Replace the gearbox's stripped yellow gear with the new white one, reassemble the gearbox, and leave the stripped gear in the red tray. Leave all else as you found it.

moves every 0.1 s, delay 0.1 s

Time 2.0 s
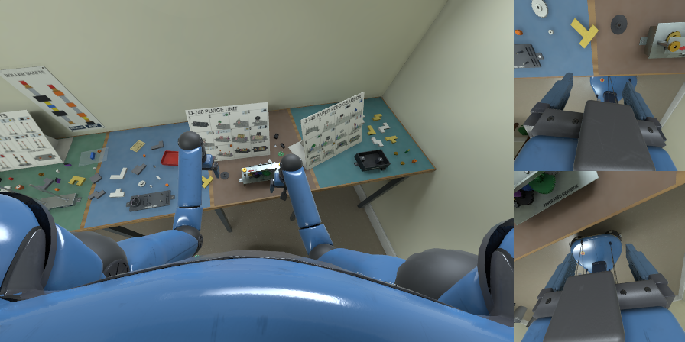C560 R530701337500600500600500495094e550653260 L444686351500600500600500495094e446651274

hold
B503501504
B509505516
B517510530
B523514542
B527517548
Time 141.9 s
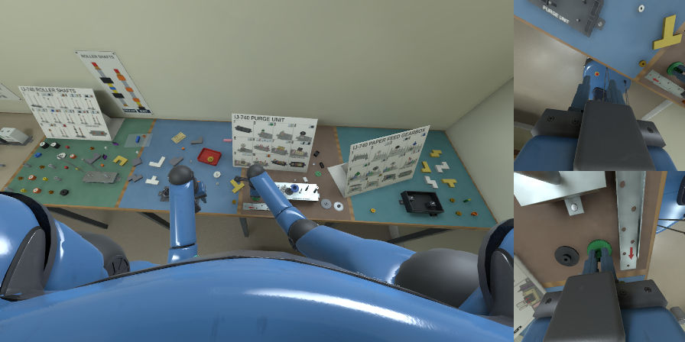C560 R499727344500600500494500400011e536646276 L438697323500600500597500525034e447654245

R501471499
R507462499
R515456500
R529461501
R541470501
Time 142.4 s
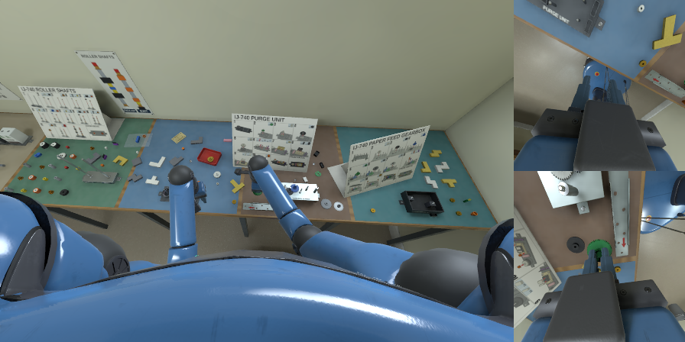C560 R504707344499600500494500400011e541649272 L438697323500600500597500525034e447654246

R549482500
R553490500
R555496500
R554499501
R554500501
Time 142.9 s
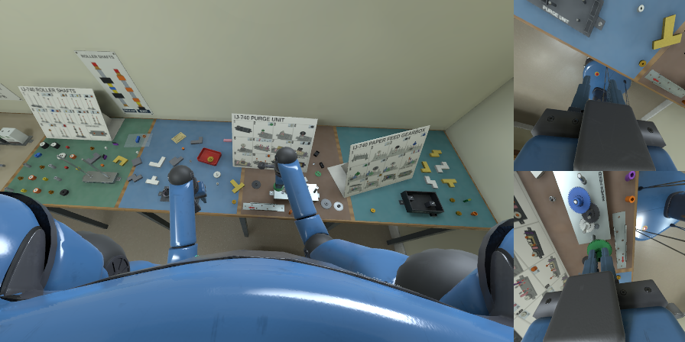C560 R532700344499600500494500400011e550651266 L438697323500600500597500525034e447654246

R552501500
R543503500
R530506500
R515507500
R504506501
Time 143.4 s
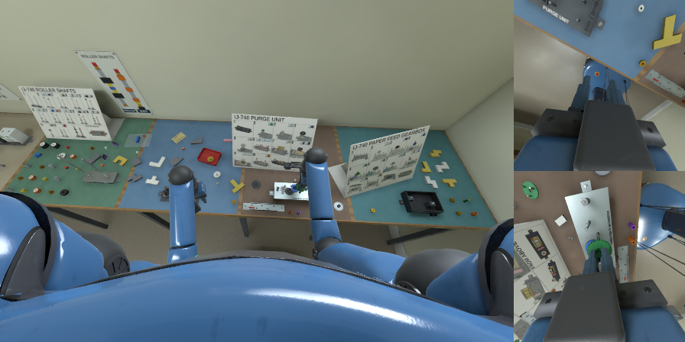C560 R554702344499600500494500400011e554652264 L438697323500600500597500525034e447654246

R500503501
hold
hold
hold
R500501499
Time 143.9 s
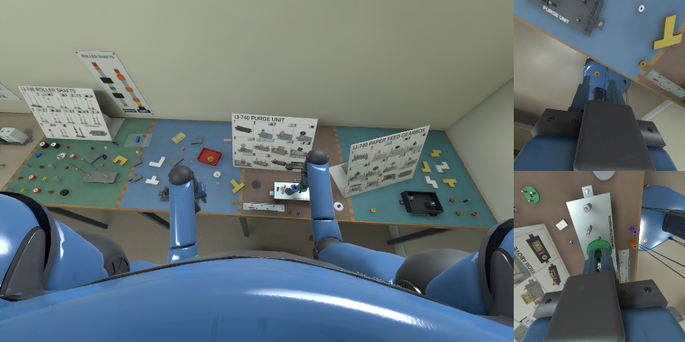C560 R555703344500600500494500400011e554652265 L438697323500600500597500525034e447654246

R500503499
R500505500
R500506500
R500505500
R500505500
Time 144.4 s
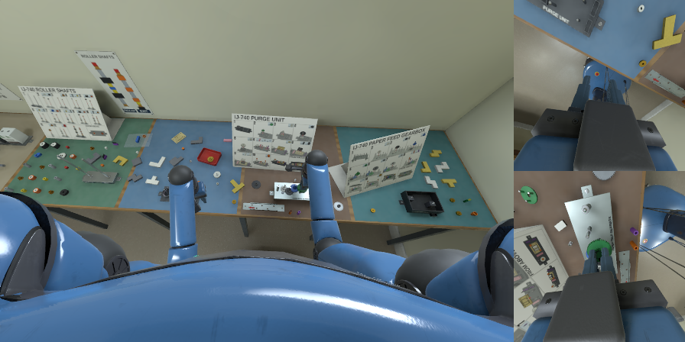C560 R555706344500600500494500400011e554652264 L438697323500600500597500525034e447654246

R501505500
R500505499
R500505500
R500505500
R500505500
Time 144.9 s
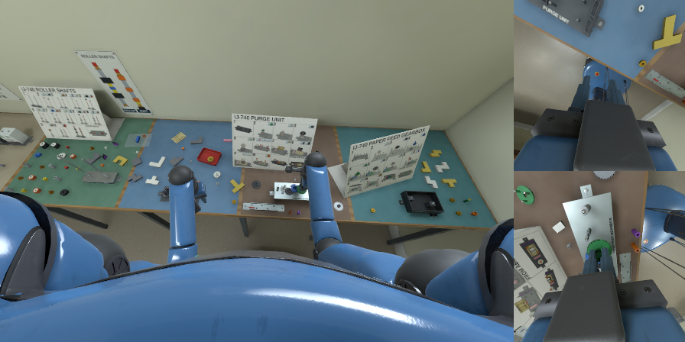C560 R555709344500600500494500400011e554652264 L438697323500600500597500525034e447654246

R500506499
R500505500
R500505500
R500505500
R500505500
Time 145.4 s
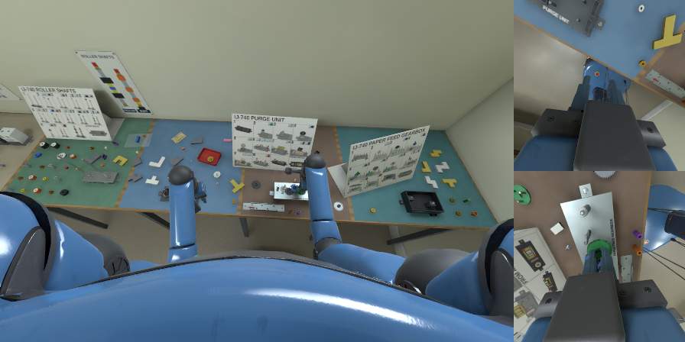C560 R555712344500600500494500400011e554652264 L438697323500600500597500525034e447654246

R500504500500500500513
hold
hold
hold
hold
